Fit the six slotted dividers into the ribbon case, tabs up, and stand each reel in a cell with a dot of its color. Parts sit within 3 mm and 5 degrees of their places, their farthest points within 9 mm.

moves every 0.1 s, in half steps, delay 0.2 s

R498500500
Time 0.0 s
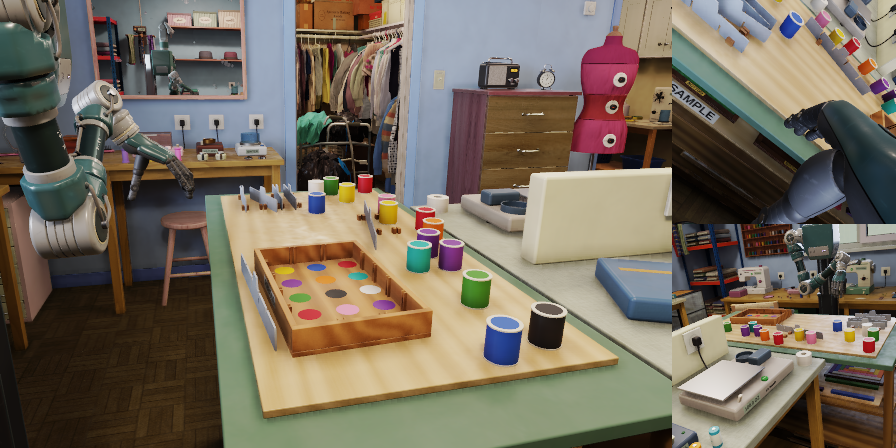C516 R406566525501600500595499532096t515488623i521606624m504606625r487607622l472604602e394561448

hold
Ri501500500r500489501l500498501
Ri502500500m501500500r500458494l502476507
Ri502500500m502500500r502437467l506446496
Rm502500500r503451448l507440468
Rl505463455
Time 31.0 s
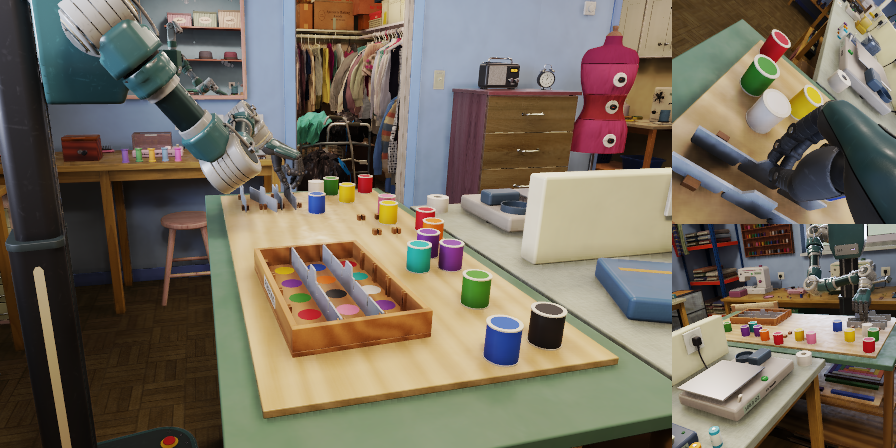C516 R471575598512599503595487527000t515540625i524554625m506554625r490540566l479539559e447545508

R500418486500490500500m499494497r500500497l500500498
R504408466500482500500r500500497l500500498e541478475
R511422437500476500500e549482439
R518446410500472500500r500500497l500501498
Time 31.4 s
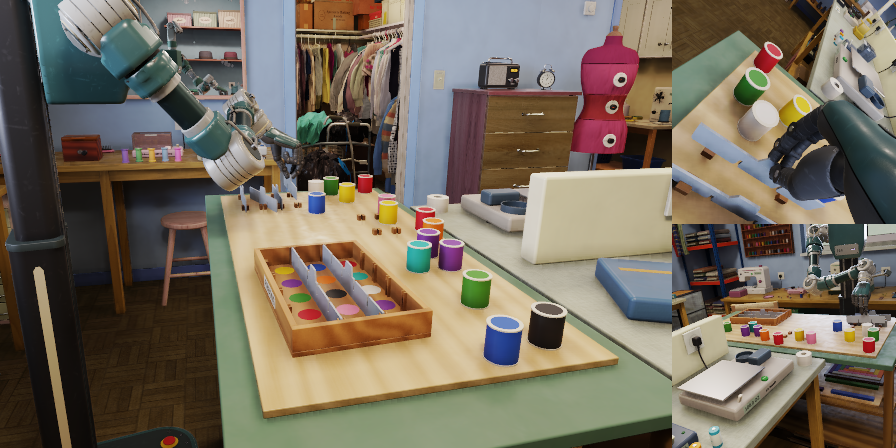C516 R471565598513599504595487530000t515541624i524555625m507554626r490540562l479540556e450544508

R518472394500470500500
R519486390500470500500r500501497l500501498
R517496389500470502500
R519498390500470502500e510472349
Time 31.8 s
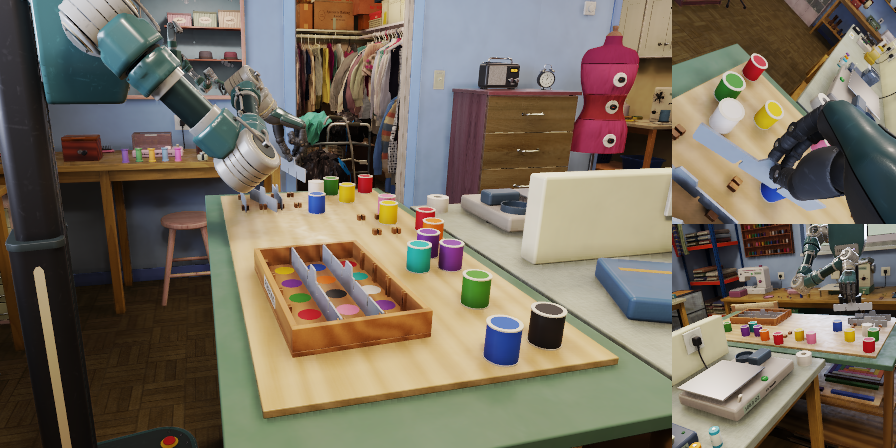C516 R475553581512599507587486547000t515541624i524555625m506554625r490540559l479541553e458541490

R519500390500470500500r499501499l500501499e503458344
R519500390500472500500e492444344
R519502390500472500500
R519500390500470500500r500502499
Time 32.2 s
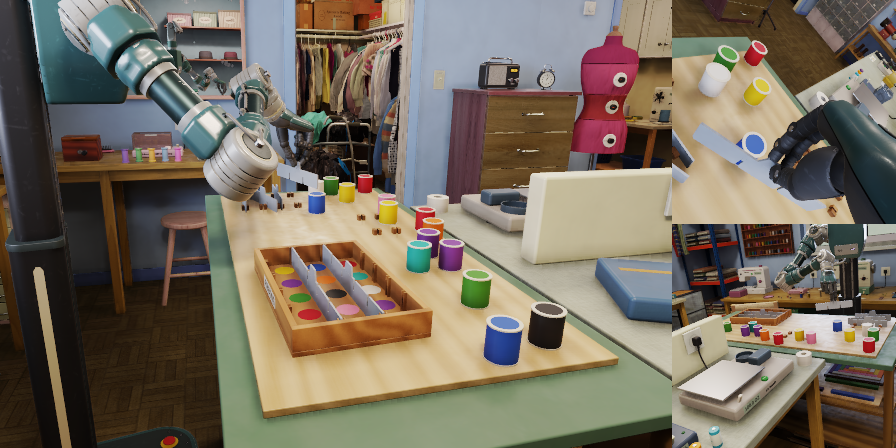C516 R479552557510599509575486565000t515541624i524555625m506554625r490541557l478541552e460536459

R519500390500470502500
R519500390500472502500
R521500390500472500500
R521498390500470500500
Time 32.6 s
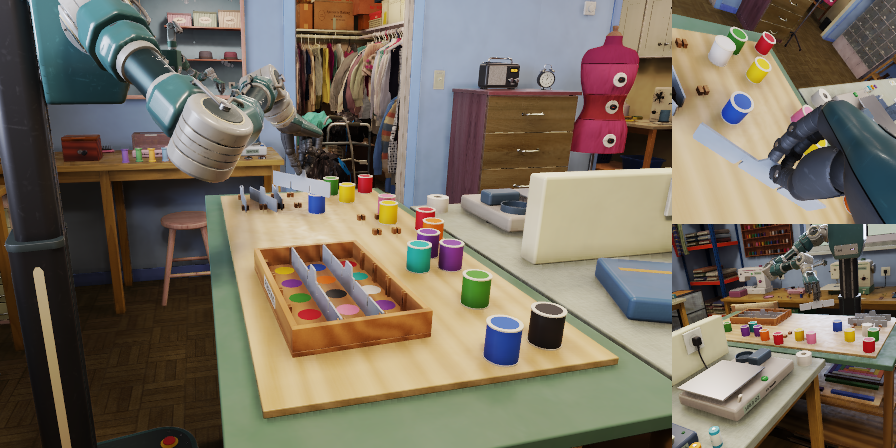C516 R483552534508599510559487580000t515541624i524555625m506554625r490543556l478542551e454520428

R518498394502472500500
R518500398502474500500
R517500403500474500500
R516498407500474500500
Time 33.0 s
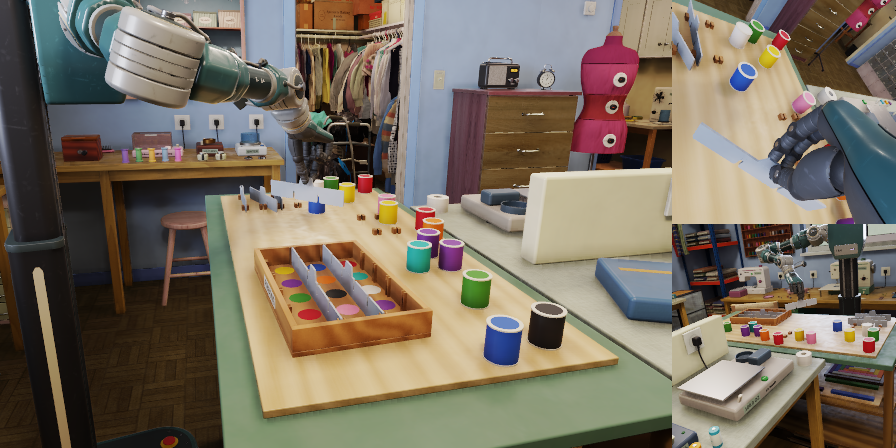C516 R487552511506599512541487590000t515541624i524555625m506554625r490543556l478542551e444493409

R516498407500474500500
R517498401502472500500
R518498396502470500500
R518496394502468500500
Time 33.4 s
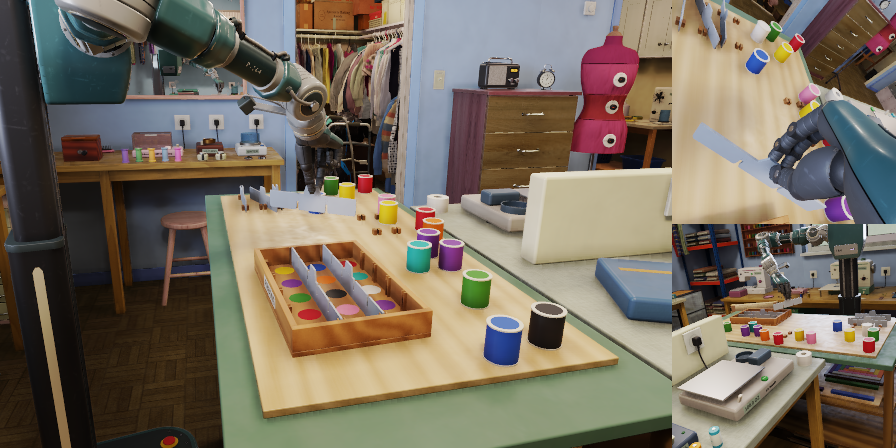C516 R491552490504599512524487596000t515541624i524555625m506554625r490543556l478542551e437476404

R518498394500468500500
R518500394500470500500
R519500392500470500500
R517504391500470500500
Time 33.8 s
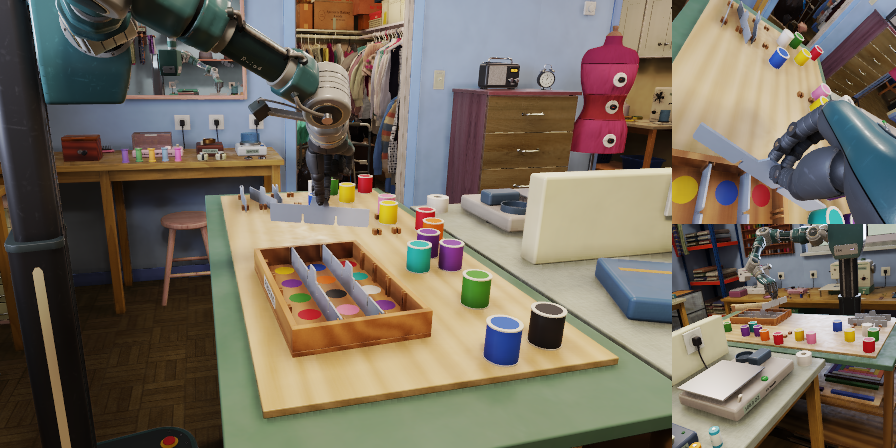C516 R495552468500599513503487599000t515541624i524555625m506554625r490543556l478542551e434471403

R516510397500470500500
R513518411498472500500
R510524433498478500500
R505528460498484500500
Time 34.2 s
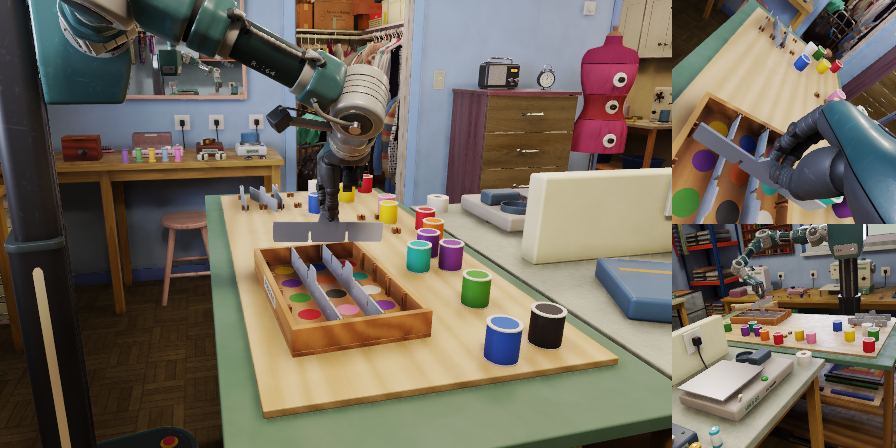C516 R500553445498599514483486597000t515541624i524555625m506554625r490543556l478542551e436475404

R501522482498490500500
R499512496
hold
hold
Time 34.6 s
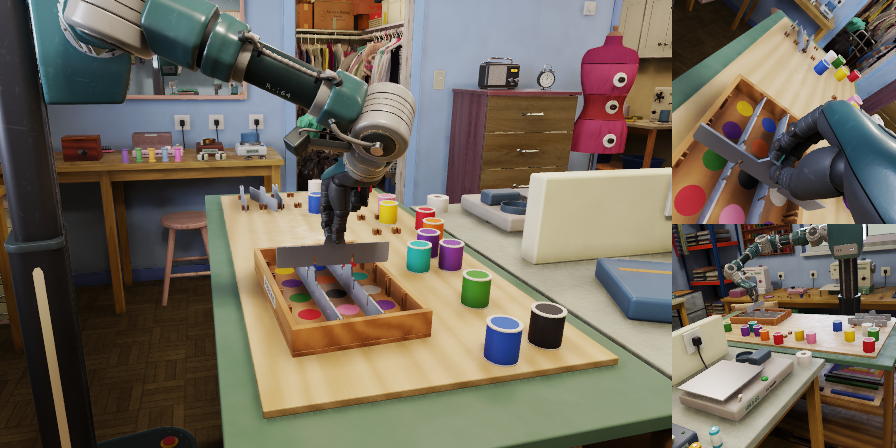C516 R501558434496599513471486595000t515541624i524555625m506554625r490543556l478542551e440482405

R496498501
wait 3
R495498503
hold
hold
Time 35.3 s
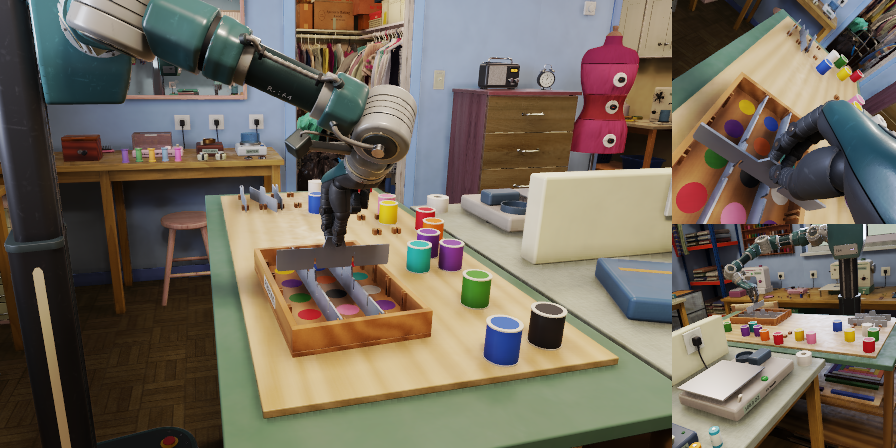C516 R501559434496599513471487595000t515541624i524555625m506554625r490543556l478542551e440483405

hold
R500508500496496497500
R502518498495494493500
R502520498497494495500
R498516500498498498500
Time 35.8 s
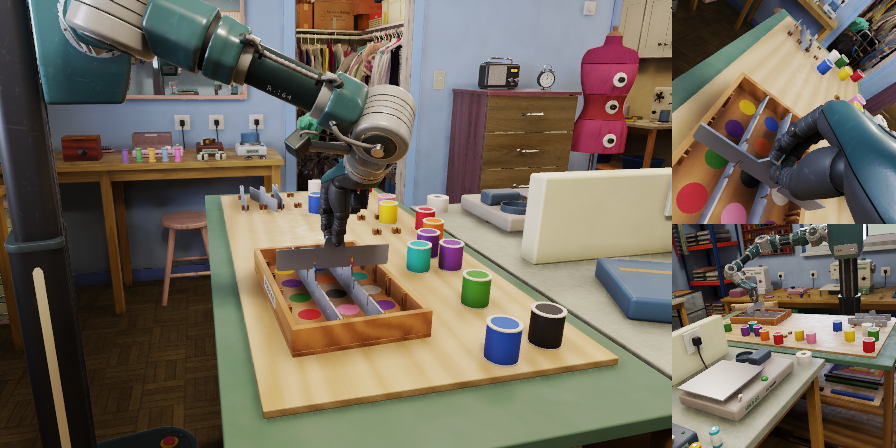C516 R501559434497599512470488595000t515541624i524555625m506554625r490543556l478542551e440483405

R498512502
R496508501
R496510501
R496512501
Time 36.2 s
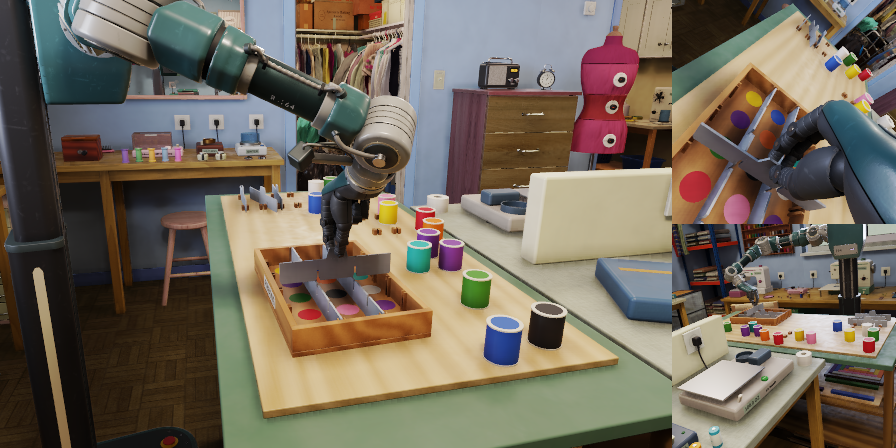C516 R502563434499599510467490594000t515541624i524555625m506554625r490543556l478542551e441485406

R498514502
R498514502
R496510501
hold
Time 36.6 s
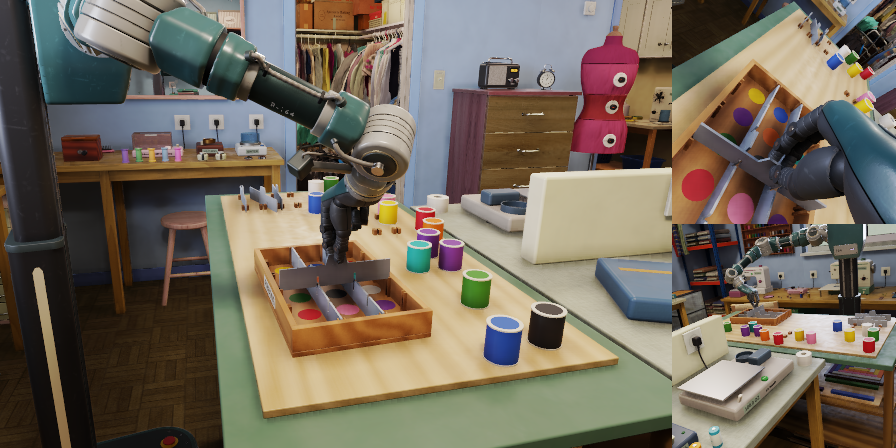C516 R502566434499599510467490594000t515541624i524555625m506554625r490543556l478542551e441486406

hold
R498516502t502513495i498493497
R498528502t502515494i498492497m500493497
R498534502
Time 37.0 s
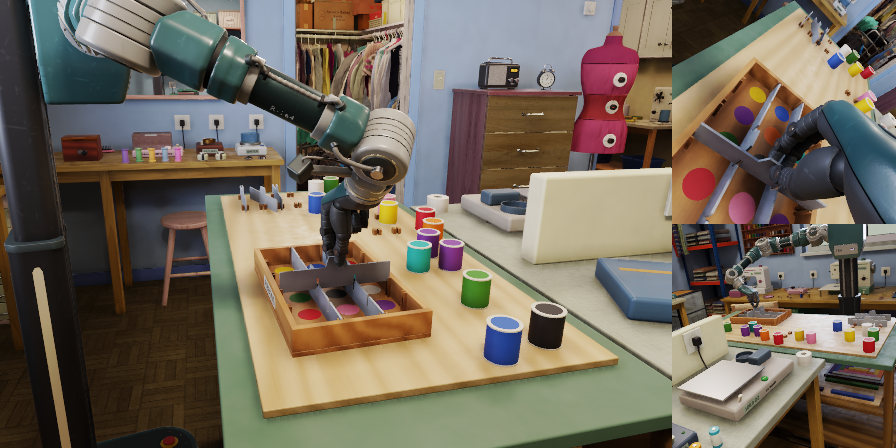C516 R502566434499599510467490594000t515541624i524555625m506554625r490543556l478542551e441487406

R500528502
R497528504
R496518501
hold
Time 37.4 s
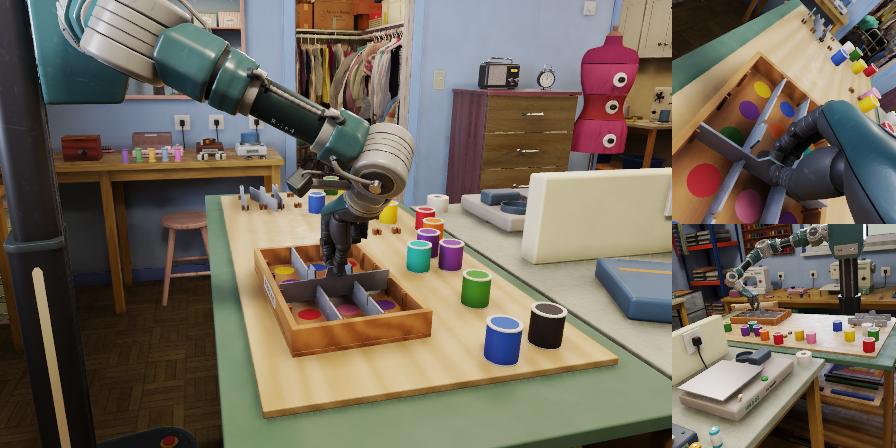C516 R502572434499599510468490594000t516542624i523555625m507554626r490543556l478542551e443490408

R496506501
hold
hold
R496502501t500510496i499493497m499494497
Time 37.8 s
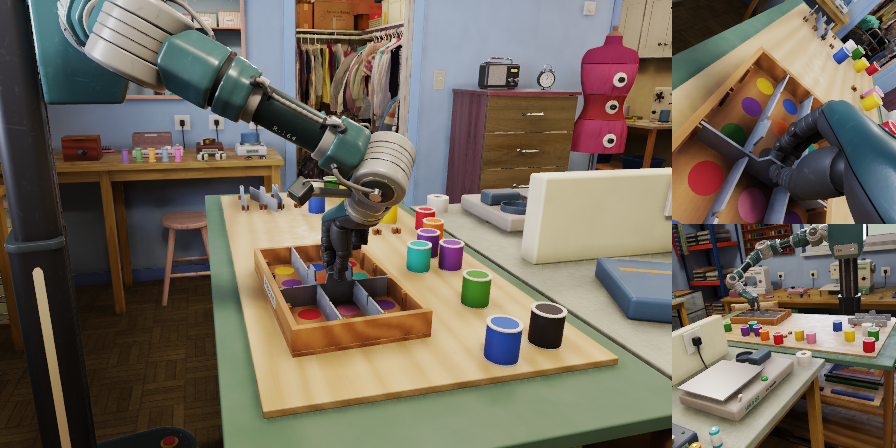C516 R502573434499599510467490594000t516542624i524555625m507554626r490543556l478542551e443491408

R496500501t500503499i500498499m500498499
Rt500499500i500501500m500501500
Rt500499500i500502500
Rt500499500i499502500m500502500
Rt500498500i500502500m500503500
Rt500494500i500505500m500506500r500499501l500499501
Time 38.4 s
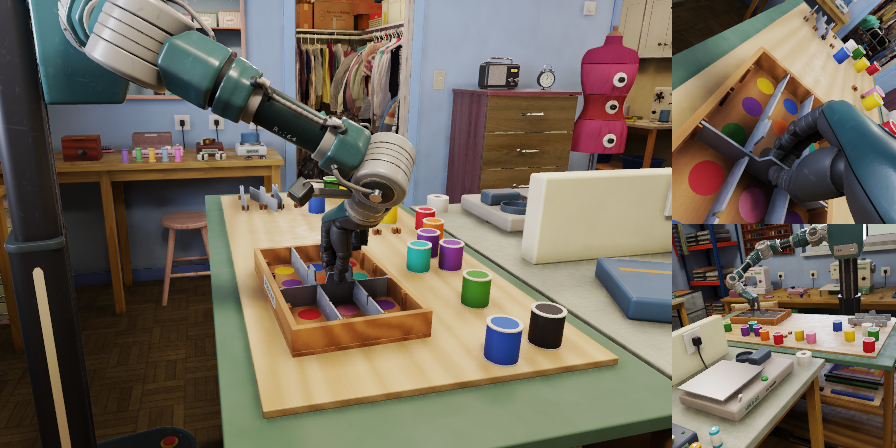C516 R502574434499599510467490594002t516540624i524557625m507556626r490543556l478542551e443491408

R498486502500498500500t500493500r500499502l500500503
R497462504500496500500r500498506l500499504
R491442517500492500500r500499504l501498506
R478436547500484500500r500498506l501498503
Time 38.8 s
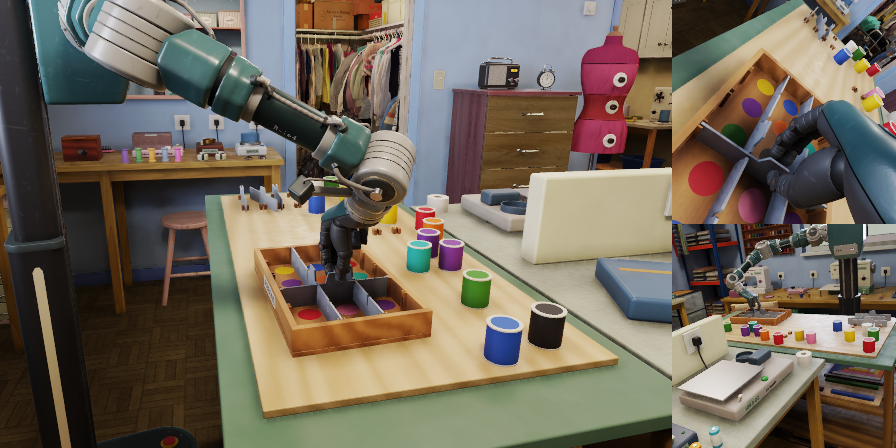C516 R502572434498599510467490594013t516534624i524561625m507561626r490542557l478542553e443491408

R464446577500476502500r500499505l500500502
R459464596500472502500r500499503l500500502
R458480602500472500500r500500502
R456492602502474500500
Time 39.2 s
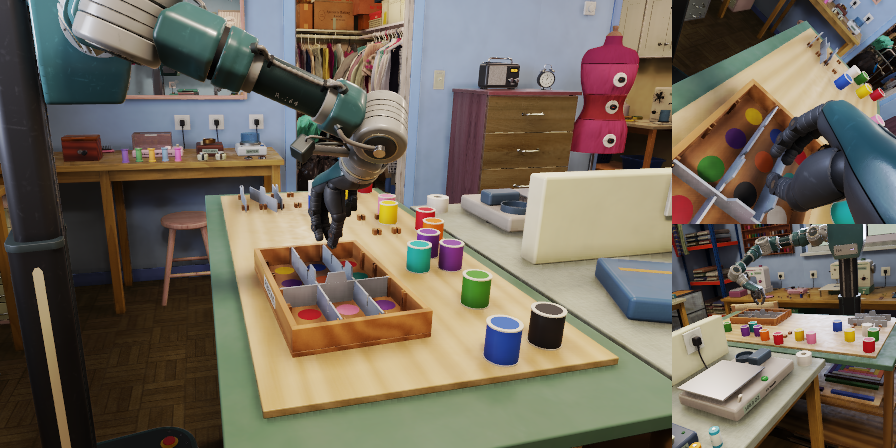C516 R497561445497600509455490589015t516532624i524562625m507562626r490540565l478540558e441485406

R456496602502474502500
R456498604502474502500l501499501
R456500604500474500500e528538523
R454500604500474500500e532540528
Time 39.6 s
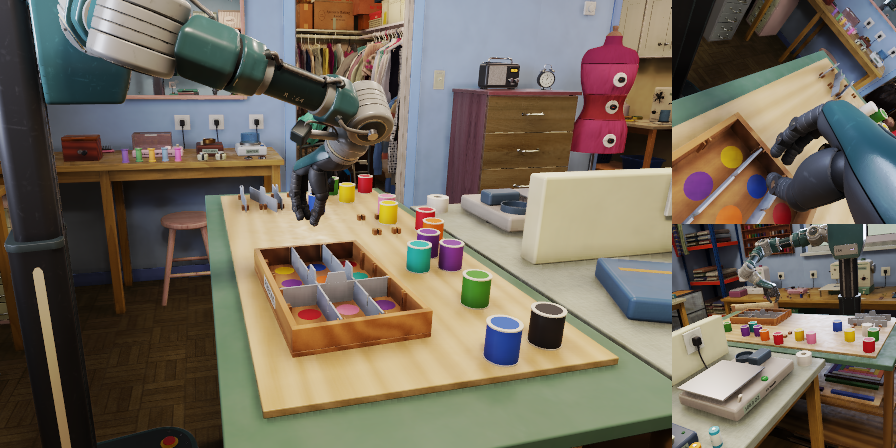C516 R489559466494599509438490578015t516532624i524562625m507562626r490540566l478540559e443488407

R456498604502472500500e538546537
R454498604502472502500
R456498602500474502500
R456498602500474500500
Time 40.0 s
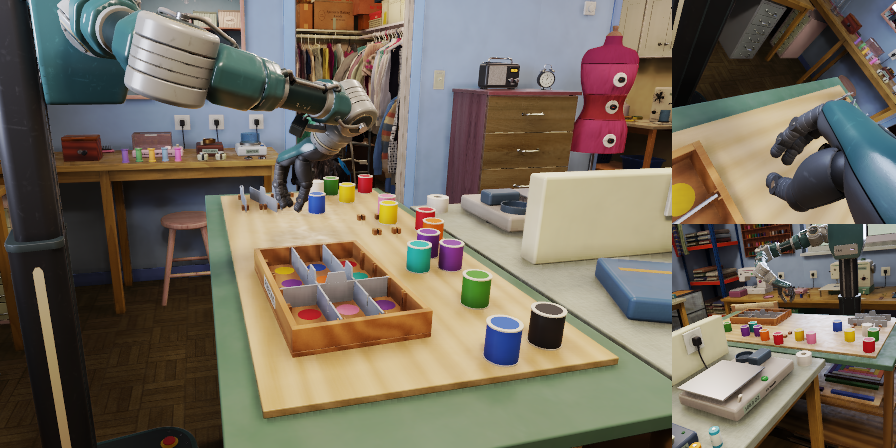C516 R480559488493599508424489565015t516532624i524562625m507562626r490540566l479539560e450497413

R456498604500474500500
R454500604502474500500
R454500604502472500500
R456498602500472500500e543540593
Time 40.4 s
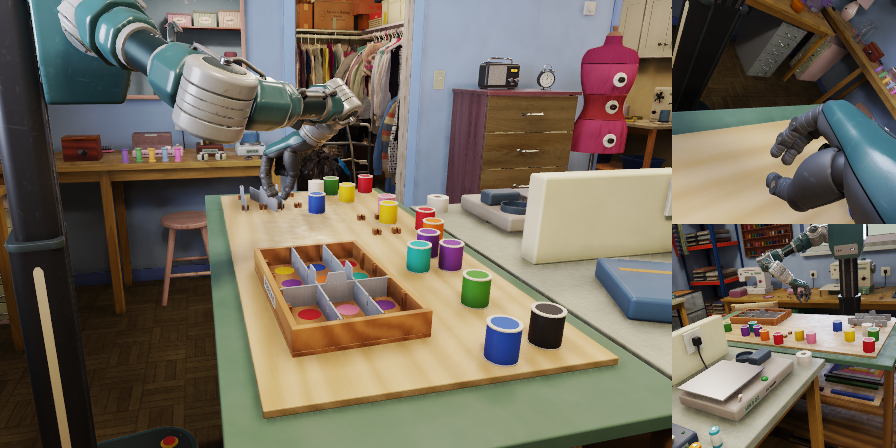C516 R472559509491599505414489549015t516532624i524562625m507562626r490540566l479539560e459509426

R456498602500474500500e541532601
R456498602500474502500e536530606
R454500604500474502500e529528613
R456498604500474500500
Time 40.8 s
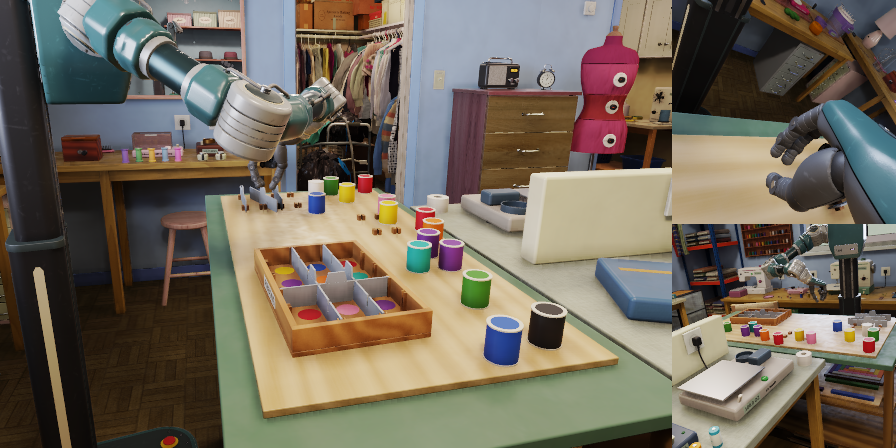C516 R463559531489599504406489531015t516532624i524562625m507562626r490540566l479539560e468518446

R456498602502474500500
R456500602502474500500
R454500602502474500500
R454500604500472500500
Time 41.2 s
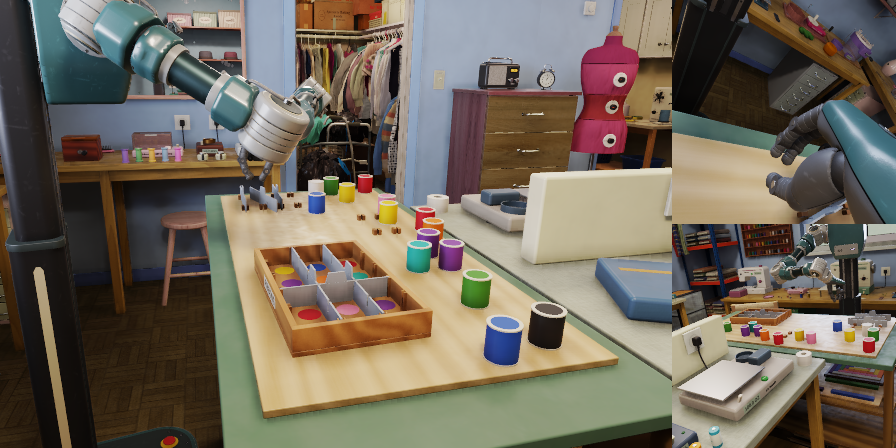C516 R454559552487599501402487513015t516532624i524562625m507562626r490540566l479539560e473523470

R456500604500472500500e492480627
R454504602500474500500e491464624
R459510596502476500500e478468616
R461520585502478500500e465482606
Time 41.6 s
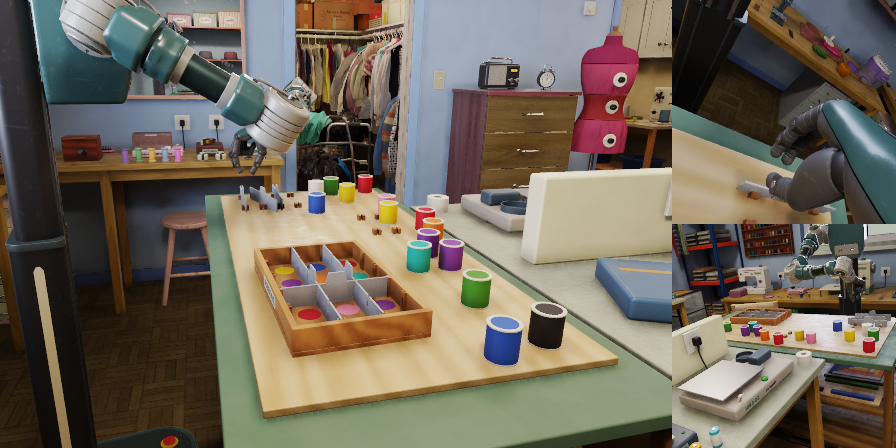C516 R445559574487599498401487493015t516532624i524562625m507562626r490540566l479539560e472522497

R468528566502482500500e469480586
R481530539502486498500e482478556
R493524517502492498500e493482529
Re498492512
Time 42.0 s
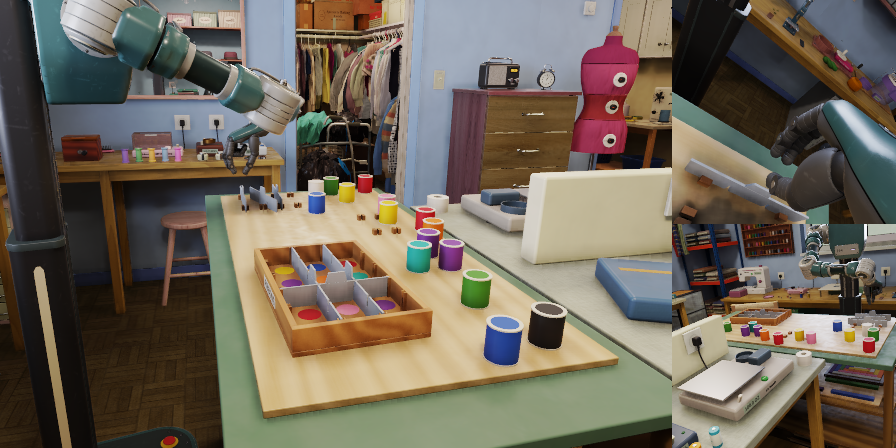C516 R439564590487599497403486478015t516532624i524562625m507562626r490540566l479539560e467517519

R498504498
R498500498500500500500
hold
hold
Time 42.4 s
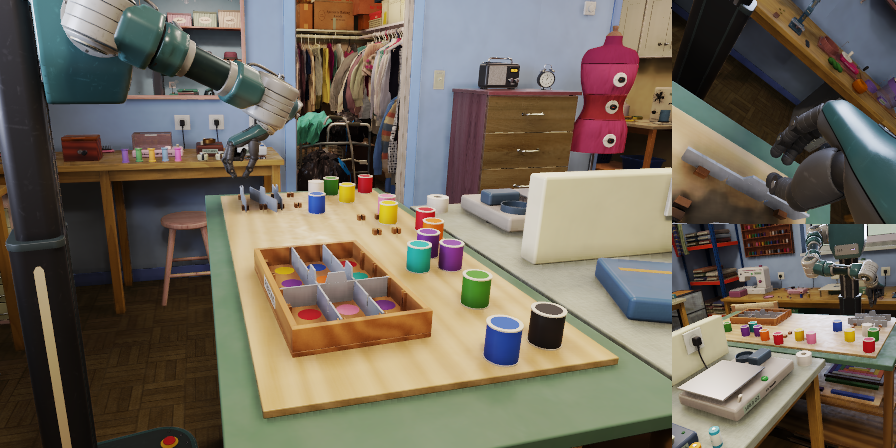C516 R438567591487599497404487476015t516532624i524562625m507562626r490540566l479539560e466514523

hold
hold
R498500498
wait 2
R498500500
hold
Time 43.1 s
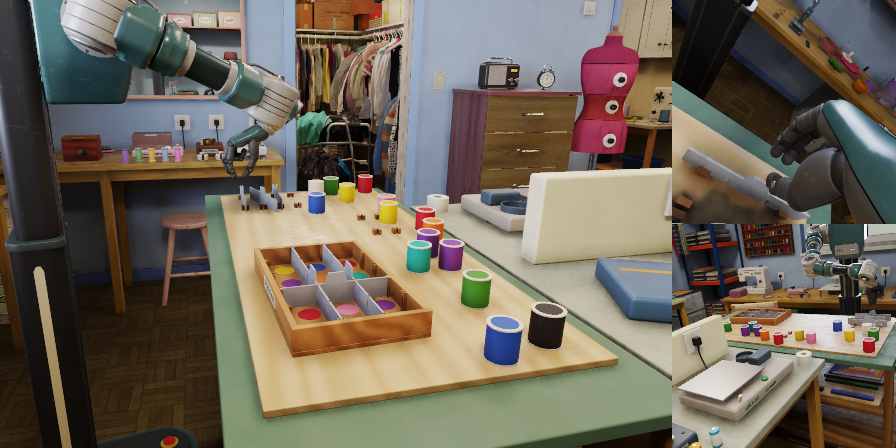C516 R438567591487599497404487476015t516532624i524562625m507562626r490540566l479539560e466515523

hold
R502512502e499494506
R505524505e498490512
R505528507e496492513
R503522505
R502524502
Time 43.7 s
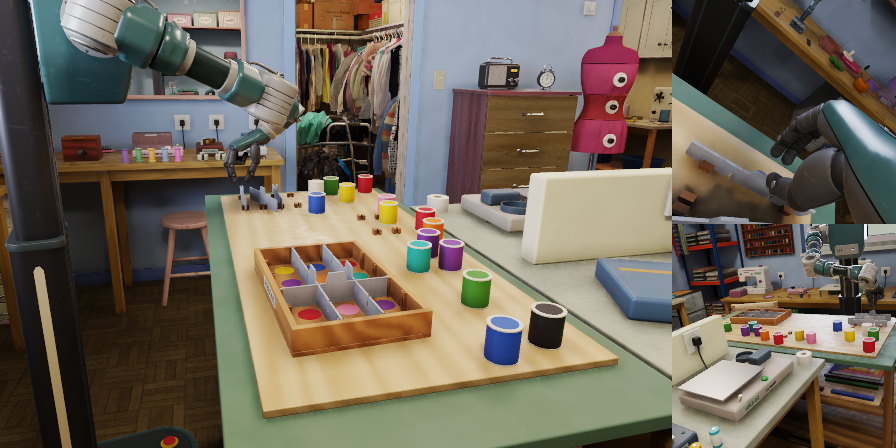C516 R439570591487599497404487476015t516532624i524562625m507562626r490540566l479539560e466514524

R498530500
R498526500
R498516500
R498506500
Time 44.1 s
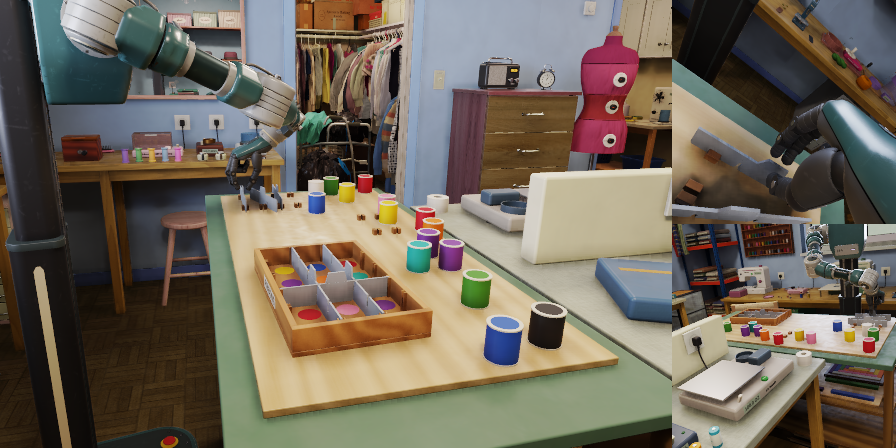C516 R440576592487599497404487475015t516532624i524562625m507562626r490540566l479539560e464515525

hold
hold
R498500500t499504500i500496500m499494499
R498502500
Rt500504500i500495500m500494500
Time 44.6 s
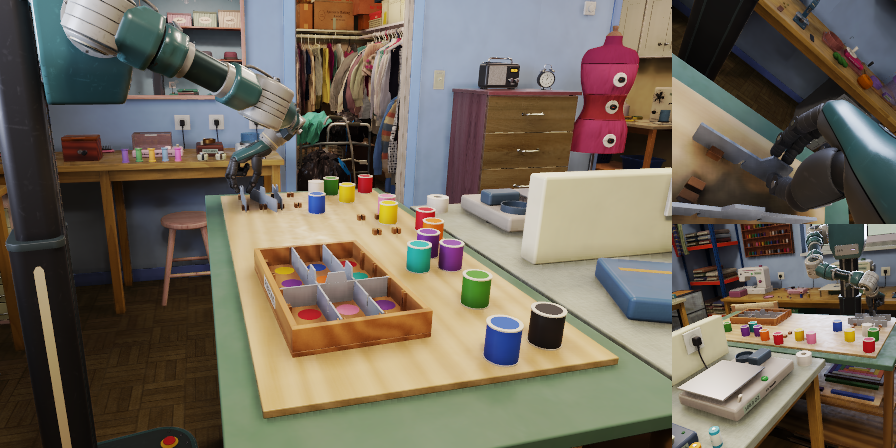C516 R440577592487599497404487475015t516532624i524562625m507562626r490540566l479539560e463516526

Rt500504500i500495500m500495500
Rt500504500i500495500m500495500
Rt500504500i500495500m500496500
Rt500501499i500499499m500499499
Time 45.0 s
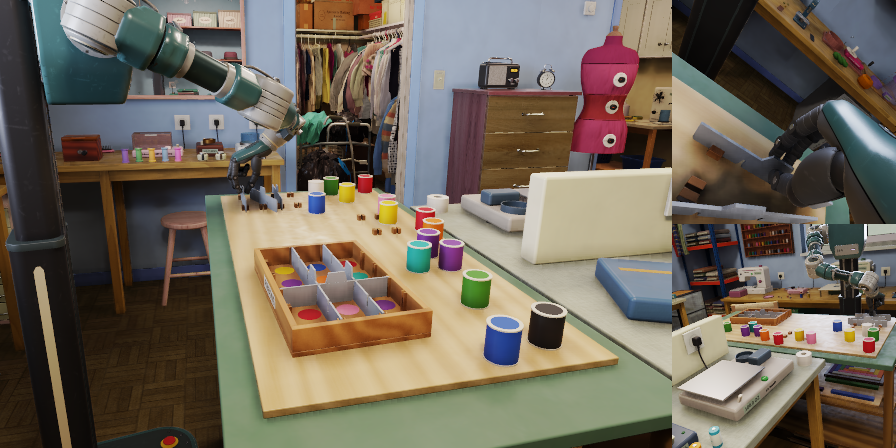C516 R440578592487599497404487475004t515537624i524556625m506555626r490540566l479539560e463516526

R498496500t501506498i499498499m500497498r500500499l500500498
R498472500t501510496i499497498m499496497r500500497l500500497
R498444498500502500500t501511496i499496498m499495497l501500497
R504418487500512500500m499494497r500500497l501501497e536468470
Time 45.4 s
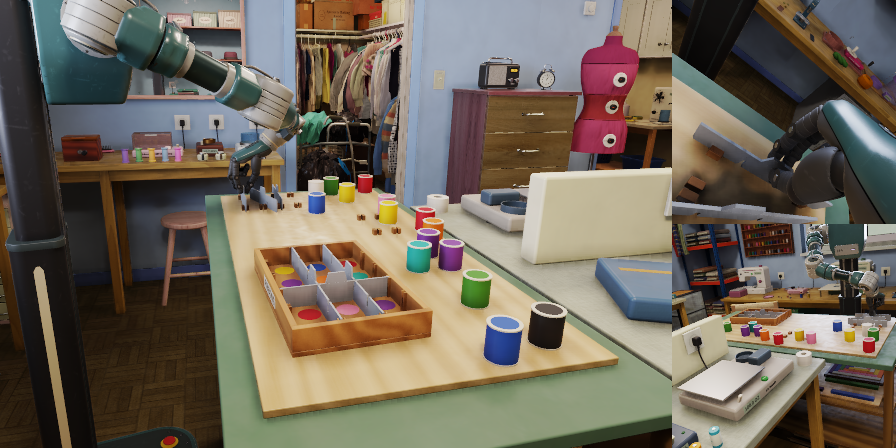C516 R440577592487599497404487475000t515538624i524553625m506553625r490540566l479539560e463516526

R509406473500522500500i499495499r500500497e548466445
R522416445500528500500r500500497l500500498e557474415
R530440420500530500500m500495498r500500497l500500498e556484390
R539464401500532502500
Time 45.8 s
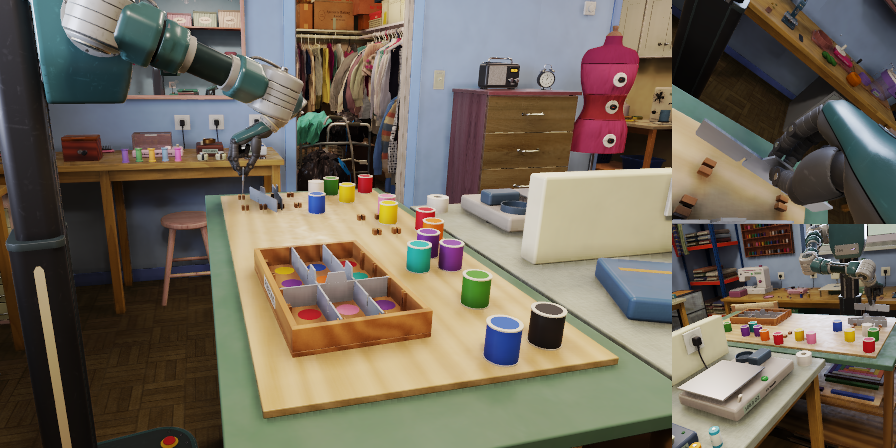C516 R441562590487599498402487483000t515540624i524554625m506552625r490540562l479540556e470510519

R542480398500532502500r500501497l500501498
R540494395498532502500
R540498397498534500500e507498363
R540502397498534500500r499501499l500501499e499488364
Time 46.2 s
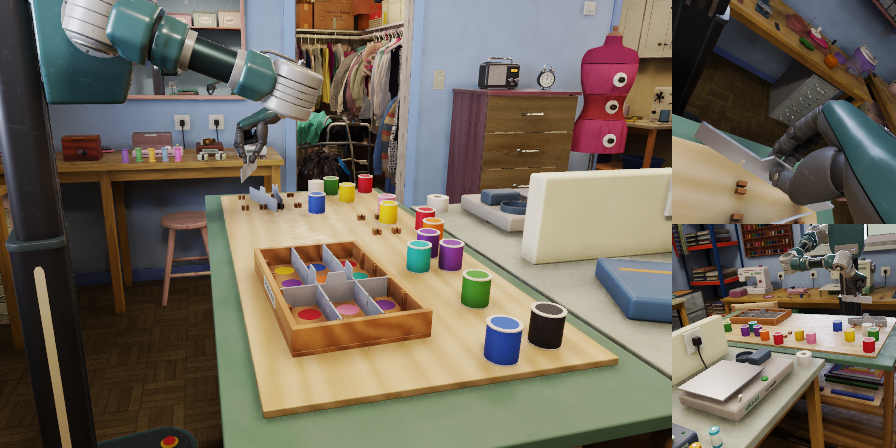C516 R449553571487599501401487505000t515539624i524553625m506552625r490540559l479540553e480509493

R540500397500532500500
R540502397500532502500
R540500397500532502500r500501499l500501499
R540500399498532500500
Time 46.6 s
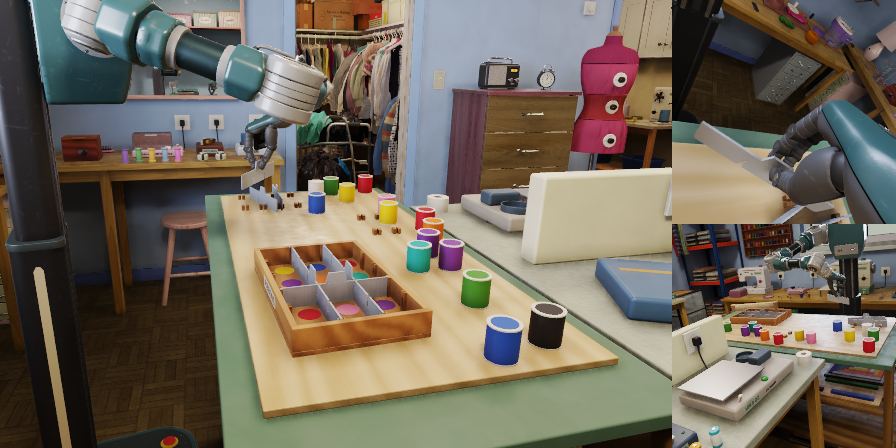C516 R458553549488599504405487529000t515539624i524553625m506552625r490541557l478541552e479507464

R540500399498532500500e454468389
R542500400498532500500
R542500398500532500500
R540500397500532500500
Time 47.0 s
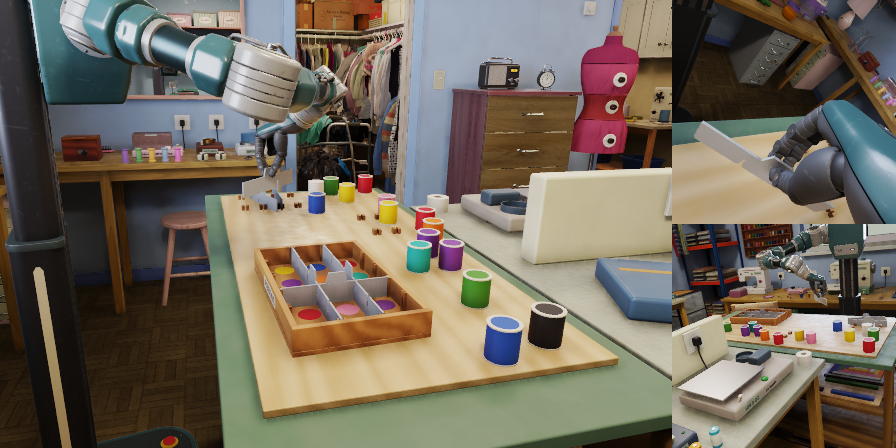C516 R466553528489599507415487550000t515539624i524553625m506552625r490542556l478542551e471503439

R540500397498532500500
R542500400498532500500
R542500398500532500500
R540500397500532500500
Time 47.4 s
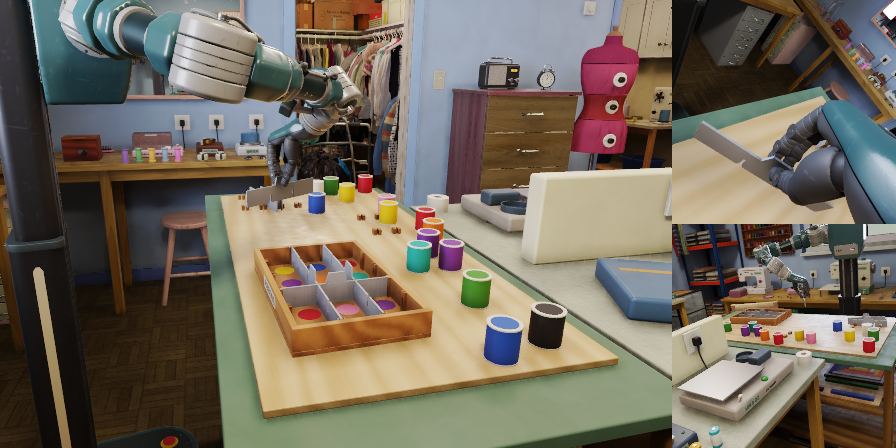C516 R475553506490599510429486569000t515539624i524553625m506552625r490542556l478542551e458495420

R540500397498532500500
R540504399498532500500
R539510401498532500500
R533522412500530500500
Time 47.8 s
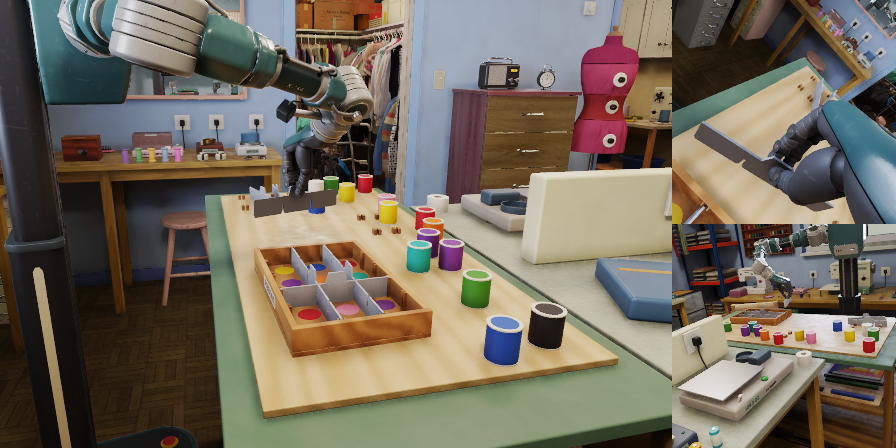C516 R484553484493599511447486584000t515539624i524553625m506552625r490542556l478542551e446487409

R526530429500526500500
R516532456498518500500
R508528479498512500500
R501516496
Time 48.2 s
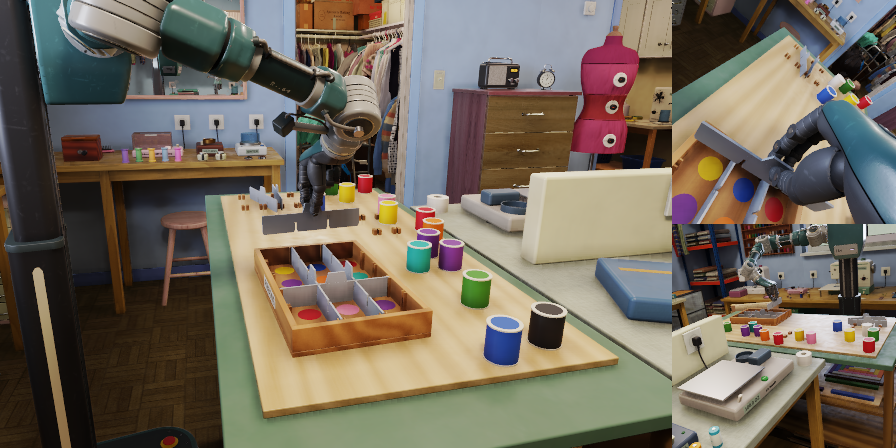C516 R492557465495599513466486593000t515539624i524553625m506552625r490542556l478542551e440482405

R498506500
R496500501
hold
hold
